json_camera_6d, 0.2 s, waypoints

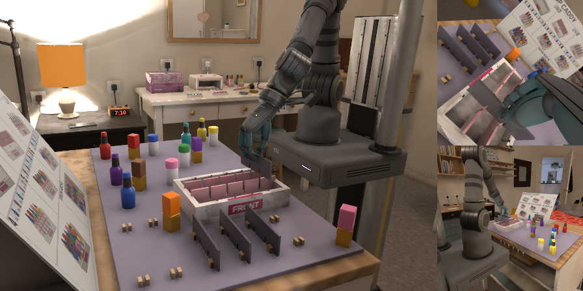R 82 23 774, 3 95 31, -89 17 -42, 0, tips 13 33 104, 18 45 104, 4 45 104. Base. Camera 377, 2 -95 -32
{"arm": {"position": [0.082, 0.023, 0.774], "rotation": [0.453, 0.265, -0.851, -0.891, 0.170, -0.421], "gripper": 0.000, "thumb": [0.013, 0.033, 0.104], "index": [0.018, 0.045, 0.104], "middle": [0.004, 0.045, 0.104]}, "base": [0.000, 0.000, 0.000]}

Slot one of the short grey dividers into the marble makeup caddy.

{"arm": {"position": [0.082, 0.031, 0.777], "rotation": [0.441, 0.265, -0.858, -0.897, 0.168, -0.409], "gripper": 0.000, "thumb": [0.013, 0.045, 0.100], "index": [0.017, 0.039, 0.102], "middle": [0.004, 0.041, 0.102]}, "base": [0.000, 0.000, 0.000]}
